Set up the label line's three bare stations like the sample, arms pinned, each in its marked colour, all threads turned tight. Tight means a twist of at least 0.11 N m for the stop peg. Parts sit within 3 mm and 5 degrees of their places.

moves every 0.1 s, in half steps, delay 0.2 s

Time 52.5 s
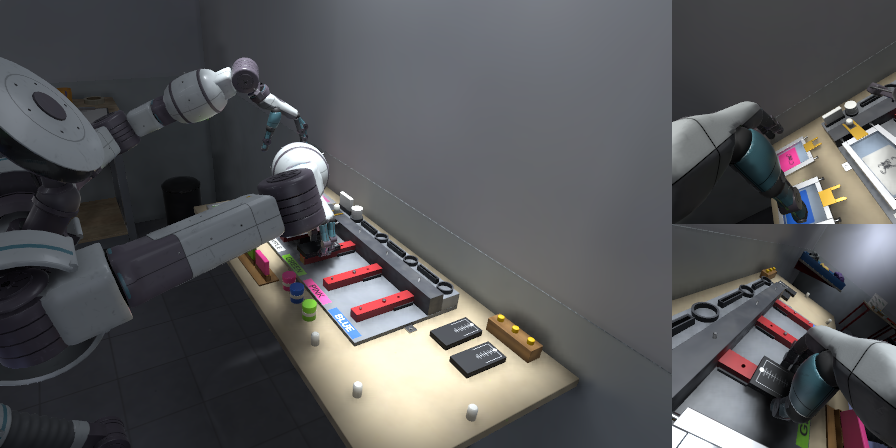C527 R493673553499600499551500414052t521523653i530595654m506595654e481598466 L460622629500600500415500448119t522514652i530370654m506370654e332612606

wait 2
Rt501522496i499484497m501491498
Rt501510499i500493499m500496499
R500498500t501500500i501500500m499500500
Rt500499500i500501500m500501500
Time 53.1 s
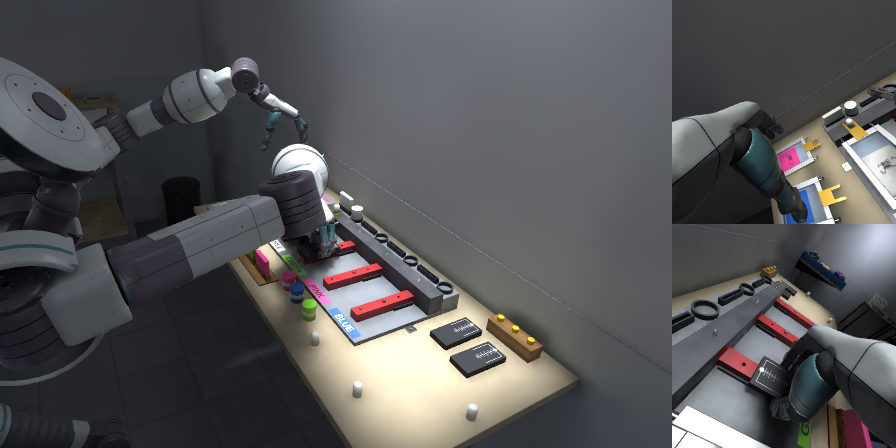C527 R493674553499600500551500414052t521522653i530595654m506595654e481599466 L460622629500600500415500448119t522514652i530370654m506370654e332612606

Ri500501500m500501500
R500498500i500501500m500501500
R500494500t500499500i500501500m500502500
R500484500t500495500i500505500m500506500
R502472497t500491500i500508500m500507500
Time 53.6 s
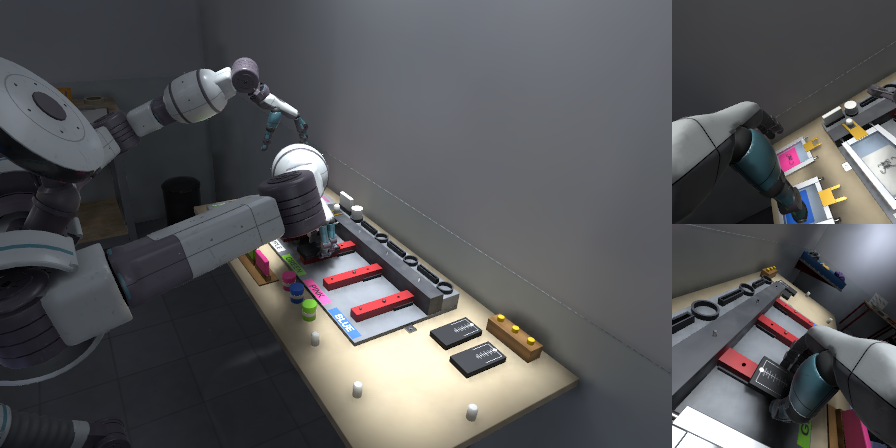C527 R493674553499600500551500414056t521520653i530597654m506597654e481599466 L460622629500600500415500448119t522514652i530370654m506370654e332612606

R515468484t500493500i500505500m500505500e501456486
R534470465t500497500e503432472
R556476442500502500500e506414456
R570482425e516426439
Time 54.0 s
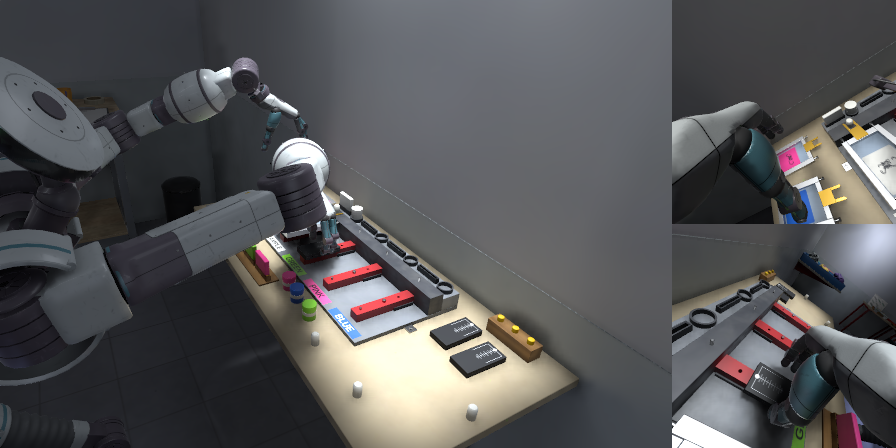C527 R495669551500600500551500414071t521512653i530604655m506604654e481595465 L460622629500600500415500448119t522514652i530370654m506370654e332611606

R579486417e527450428
R579488417e535474424
R579494417e537488422
R579490417e533486424
